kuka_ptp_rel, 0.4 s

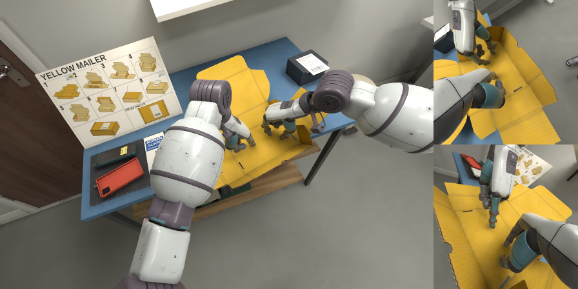R joints 58 30 -47 93 46 -62 1, 744 -66 803, 0 0 -100, 75 66 0, 12, tips 21 35 153, 23 80 154, 9 54 93. L joints 65 24 -46 83 53 -93 -41, 728 127 823, -7 43 -90, -16 89 43, 0, tips 37 -102 108, 25 -168 129, 8 -54 93. Torso joints 498. Base. Camera 377 206 1426, 55 -8 -83, -33 -94 -12

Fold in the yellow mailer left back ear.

R: PTP_REL {A1 -0.08, A2 -0.05, A3 -0.07, A4 -0.02, A5 -0.16, A6 0.04, A7 0.05}
R: GRIP(13.8)
R: SET_index({index_x 0.0, index_y 1.4, index_z 0.8})
L: PTP_REL {A1 -0.77, A2 3.32, A3 3.65, A4 3.10, A5 3.14, A6 -0.76, A7 0.36}
L: SET_index({index_x -0.8, index_y -2.4, index_z -2.0})
